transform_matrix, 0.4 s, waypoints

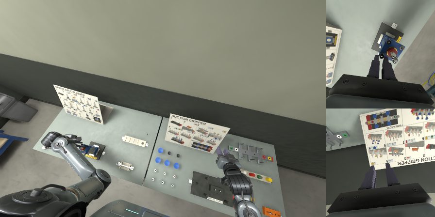R 363 -300 314, 71 0 -71, 0 100 -1, 30. L 169 630 173, 0 0 -100, -97 -24 0, 13. Base. Head 15 64. Camera 220 16 992, 42 11 -90, 26 -97 0
right matrix: -0.708 -0.004 0.706 0.363 -0.007 1.000 -0.001 -0.300 -0.706 -0.005 -0.708 0.314; gripper: 0.030
left matrix: 0.237 -0.972 0.004 0.169 -0.972 -0.237 -0.002 0.630 0.003 -0.004 -1.000 0.173; gripper: 0.013
base: 0.000 0.000 0.000
head: 0.262 1.117

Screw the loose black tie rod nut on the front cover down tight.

left matrix: 0.687 -0.727 0.005 0.165 -0.727 -0.687 0.000 0.625 0.004 -0.004 -1.000 0.173; gripper: 0.008
head: 0.264 1.117
